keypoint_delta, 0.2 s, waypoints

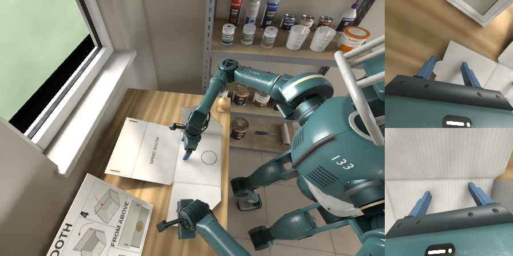R -37 766 454, -27 96 -3, -10 0 100, 90. L -46 753 142, -26 96 10, -8 -12 99, 61. Base. Camera 783, 0 80 60, 100 0 0

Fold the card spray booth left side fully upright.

R499514499502500502503499502 L499487507501500497500500506 B500500500
